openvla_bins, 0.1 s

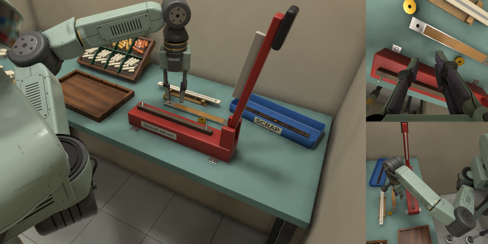R -24 -86 871, -3 78 63, 100 6 -3, 30. Base. Camera 577, 3 -77 -64

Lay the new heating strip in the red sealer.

128 123 136 128 112 116 62 128 128 128
